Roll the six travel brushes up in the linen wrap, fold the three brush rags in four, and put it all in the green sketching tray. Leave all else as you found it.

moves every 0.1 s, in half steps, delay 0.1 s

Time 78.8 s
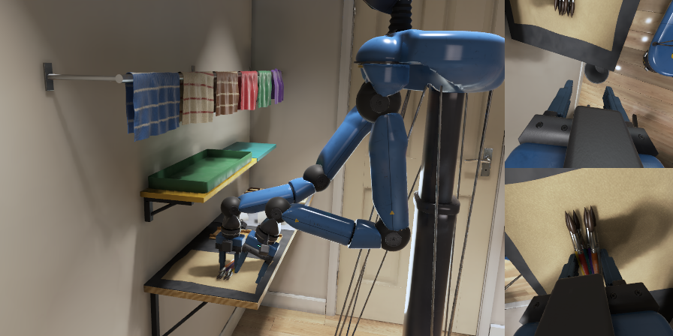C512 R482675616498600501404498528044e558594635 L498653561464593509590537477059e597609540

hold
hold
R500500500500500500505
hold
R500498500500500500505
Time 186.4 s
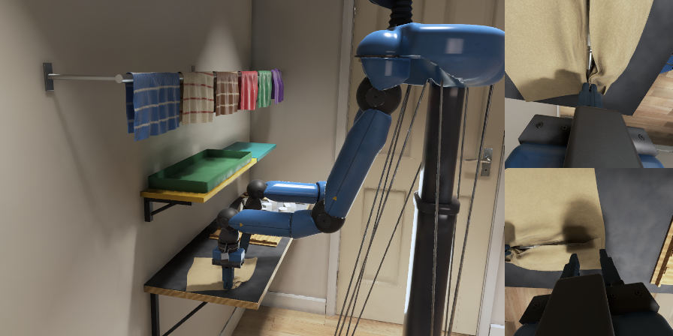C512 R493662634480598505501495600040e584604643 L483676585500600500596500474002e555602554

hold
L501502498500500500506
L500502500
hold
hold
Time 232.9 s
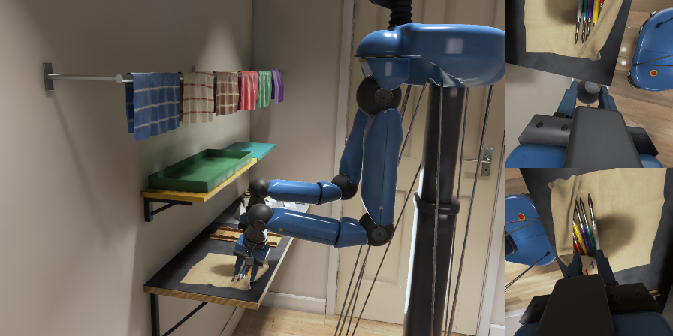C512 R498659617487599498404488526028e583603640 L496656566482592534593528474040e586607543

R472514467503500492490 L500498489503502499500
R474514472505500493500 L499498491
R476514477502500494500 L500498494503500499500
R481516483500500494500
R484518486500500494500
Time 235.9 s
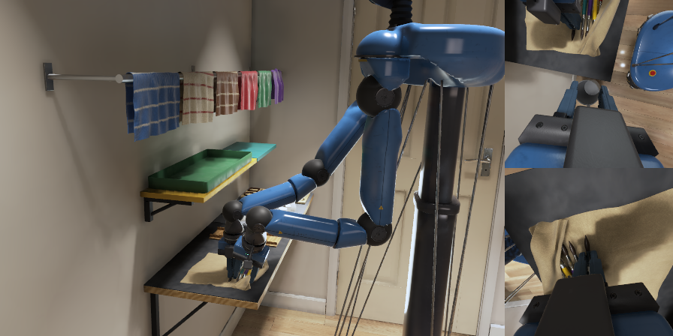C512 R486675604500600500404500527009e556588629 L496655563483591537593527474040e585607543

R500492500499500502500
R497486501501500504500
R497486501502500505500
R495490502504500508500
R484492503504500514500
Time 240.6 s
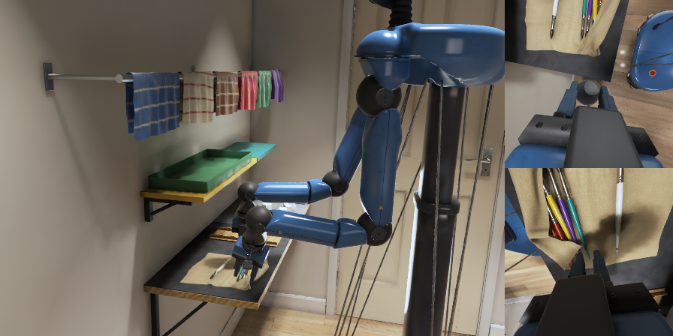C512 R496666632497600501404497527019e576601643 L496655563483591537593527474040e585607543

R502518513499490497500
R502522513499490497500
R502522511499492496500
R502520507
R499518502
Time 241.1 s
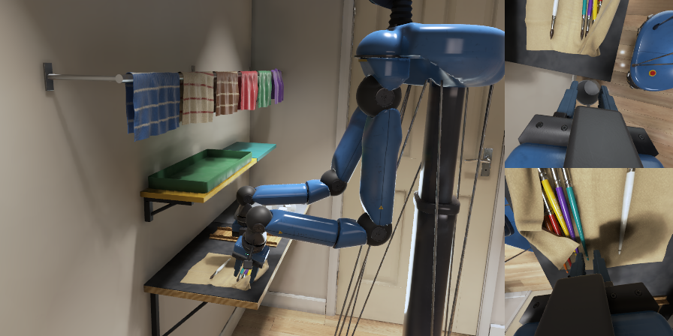C512 R496671635500600500402500520019e575600644 L496655563483591537593527474040e585607543

R500516500
R500512500
R502510501
R500508500
hold
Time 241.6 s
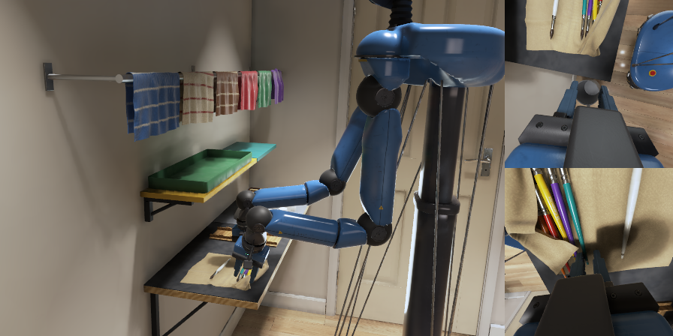C512 R496675635500600500402500520019e574600644 L496655563483591537593527474040e585607543

hold
hold
R500500500500500500481
hold
hold
hold
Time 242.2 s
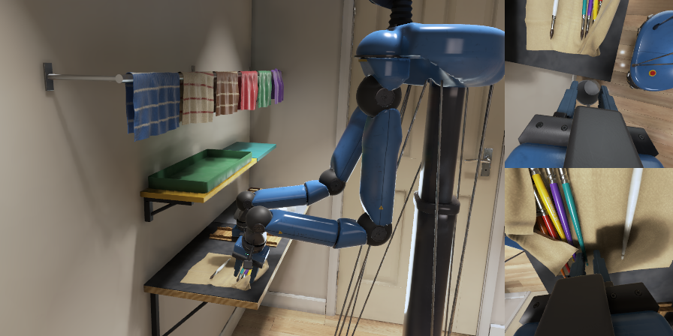C512 R496676635500600500402500520019e574600644 L496655563483591537593527474040e585607543

hold
hold
hold
hold
R500492500499500504500
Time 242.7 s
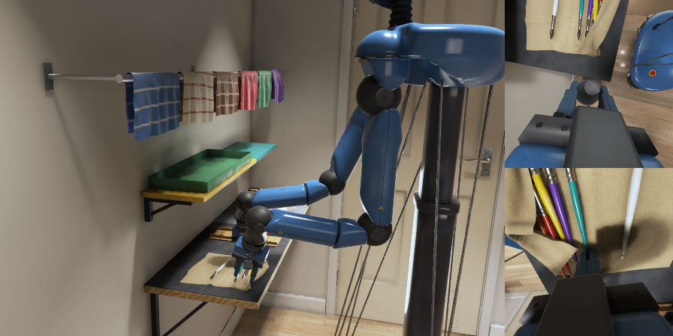C512 R496676635500600500402500520004e574600644 L496655563483591537593527474040e585607543

R497486501500500506500
R495486502501500509500
R493488502503500510500
R489492502504500514500
R484494503506502519500
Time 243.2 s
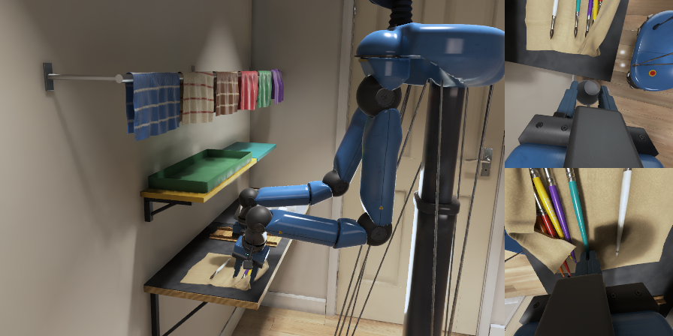C512 R494673635492600501402492520004e577601644 L496655563483591537593527474040e585607543

R482496502506506525500
R480496501506508530500
R480496501506510530500
R478494503507510528500
R480496503506506524500
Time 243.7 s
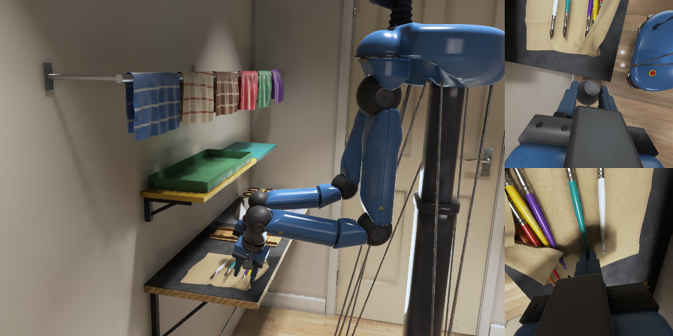C512 R489672636468594509409467526004e585604644 L496655563483591537593527474040e585607543

R484498503506504519500
R485502501504504514500
R489508500502502507500
R491510501501502504500
R493510502
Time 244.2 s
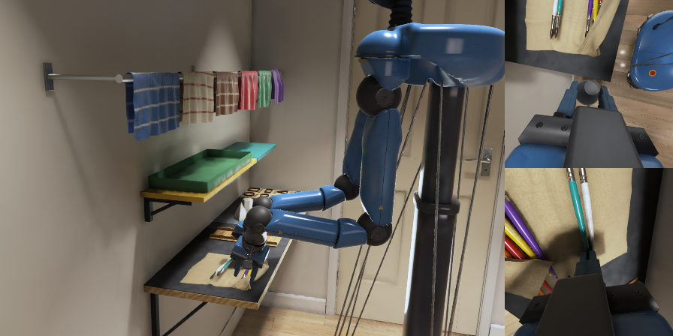C512 R485672637456589514415454527004e588605643 L496655563483591537593527474040e585607543

R496506501501500503500
hold
R500500500500500500500
hold
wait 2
R497500501500502500500
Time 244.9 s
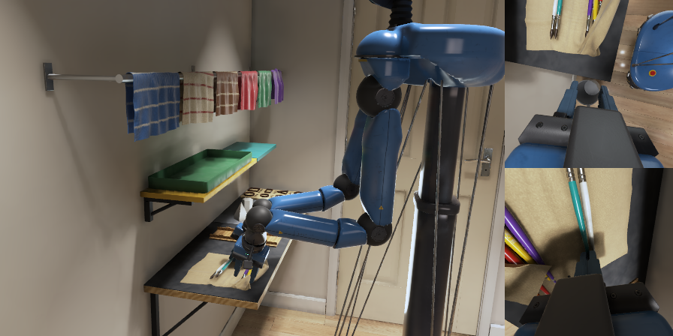C512 R484674637455588514416453527004e587604643 L496655563483591537593527474040e585607543

R496500501
R496500501501502498500
hold
hold
hold
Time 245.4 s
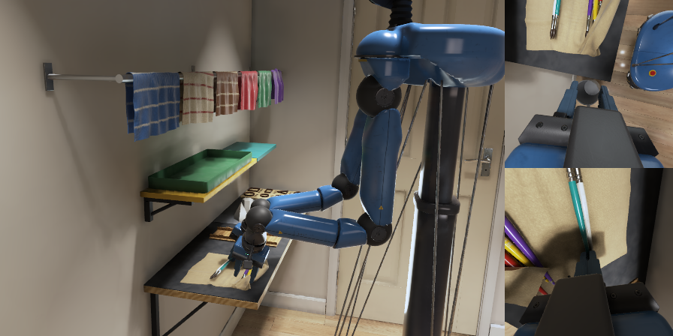C512 R483674637456589515416454529004e586604643 L496655563483591537593527474040e585607543

hold
hold
R500500500500500500510
R500500500500500500508
hold
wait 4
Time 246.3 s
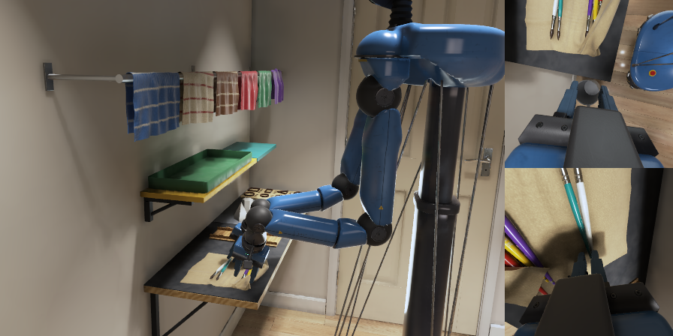C512 R483674637456589515416454529012e586604643 L496655563483591537593527474040e585607543

hold
hold
R504492499
R507482498
R510480497
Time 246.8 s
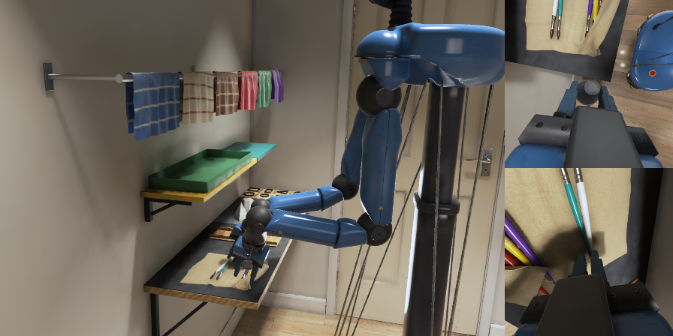C512 R484673637456589515416454529012e586604643 L496655563483591537593527474040e585607543

R512480496500500500503
R518484498498498495500
R523488502496496488505
R528492506493496478500
R534494506491494471503
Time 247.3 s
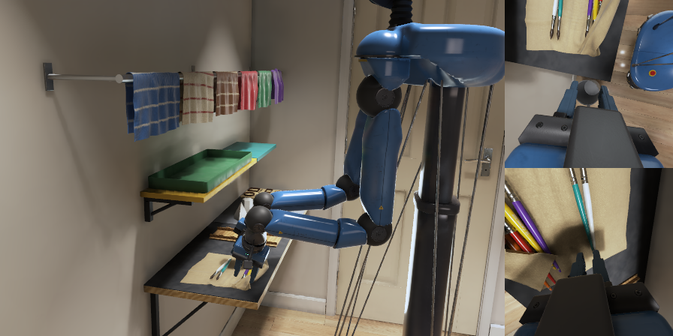C512 R488668637460591513414458528017e589605644 L496655563483591537593527474040e585607543

R534496506490494469500
R534500506490496469500
R532506505491498471500
R530512504494500475500
R525516502495500477500
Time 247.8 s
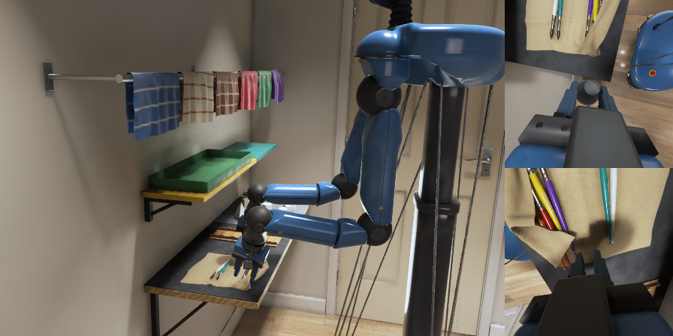C512 R497668638486599503405486527020e585604645 L496655563483591537593527474040e585607543

R519514500494500481500
R513508500
R504502501499500497500
R500500500
hold
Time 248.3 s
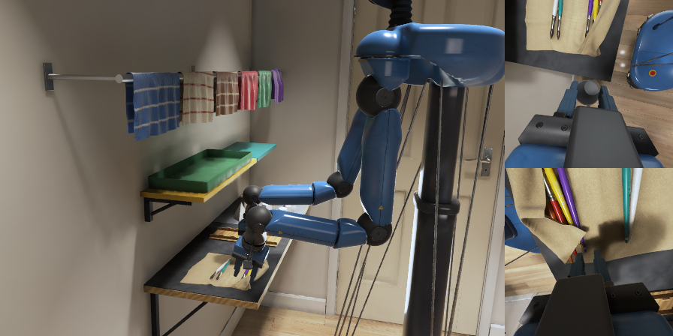C512 R502671639500600500404500527020e581603645 L496655563483591537593527474040e585607543

R500500500
R500506500
R500510500
R500512500503500499500
R500514500
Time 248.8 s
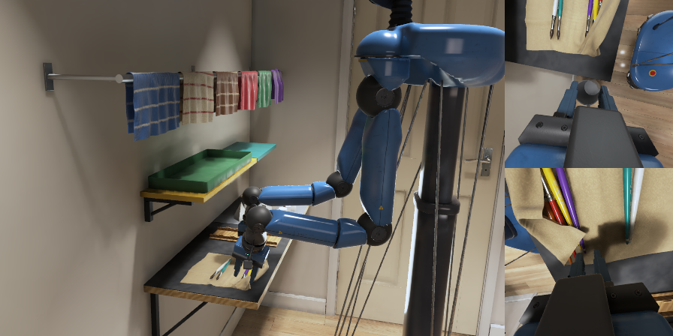C512 R501673639500600500404500527020e581603645 L496655563483591537593527474040e585607543

R499512497
R501510498
R497504501
R495502502500498500500
R490502503500496500500
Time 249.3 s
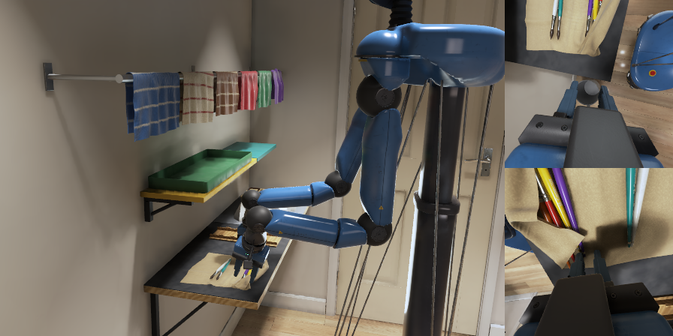C512 R501675639500600501404500527021e579602645 L496655563483591537593527474040e585607543

R488500504500494500500
R489500502500494500500
R489502500500494500500
R492502497500494500500
R494500492500494500497
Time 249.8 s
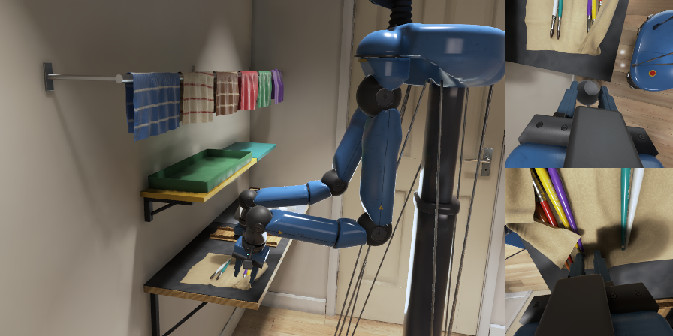C512 R498675639501600500402500521021e576601645 L496655563483591537593527474040e585607543

R495502485500494500496
R495502483500494500490
R495502483500494500500
R496502488499494502500
R498502493499498502510
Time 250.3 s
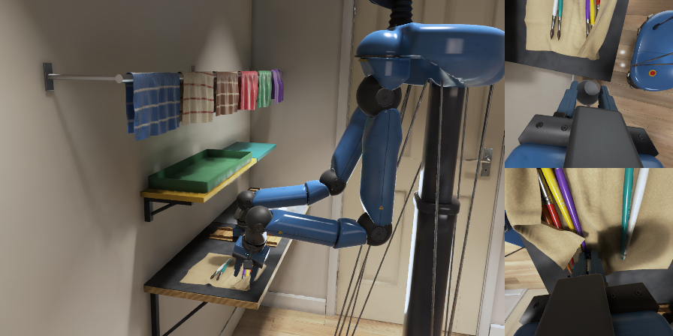C512 R497675635500600500401500515011e574600644 L496655563483591537593527474040e585607543

R501502498500500500500
hold
hold
hold
hold
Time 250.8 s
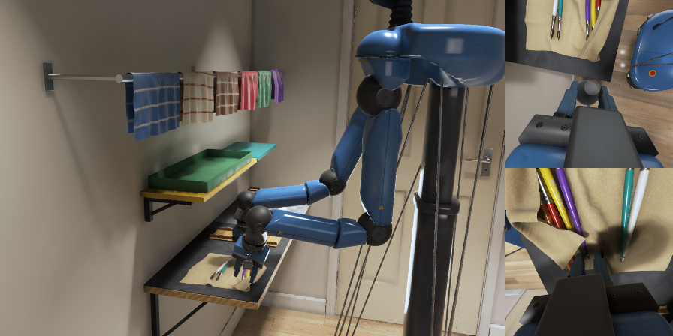C512 R496675635500600500401500515020e574600643 L496655563483591537593527474040e585607543

hold
hold
hold
R501500498
hold
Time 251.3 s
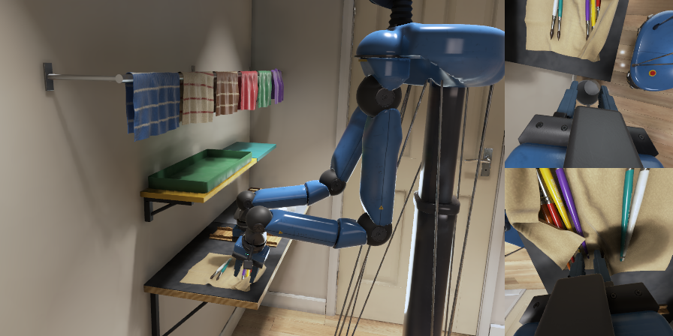C512 R496675635500600500401500515020e574600643 L496655563483591537593527474040e585607543

R501500498
R499500496
R499500491500498500500
R497500490
R497500490500498500500
